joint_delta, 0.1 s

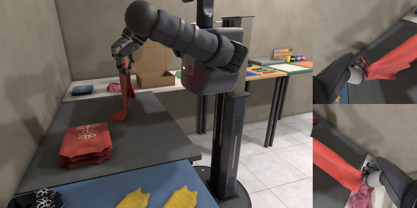R joints 62 106 -44 121 -86 67 -160, 402 -446 258, -1 0 -100, 100 1 -1, 0, tips 20 47 121, 23 61 127, 5 51 123, -13 50 122, -28 52 109. L joints 114 7 -87 115 79 -97 108, 397 -70 258, 0 0 -100, -100 -1 0, 0, tips 16 -44 122, 20 -59 125, 3 -57 125, -13 -52 121, -28 -54 109. Torso joints 637. Base. Camera 484 847 457, -21 -90 -38, -97 25 -5

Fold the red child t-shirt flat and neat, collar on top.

R513495544493523548498500t501531480i496473488m501494497r500500500l500500500 L542507517491547501486500t505468481i499523490m502511494r500500500l500500500 B500500500
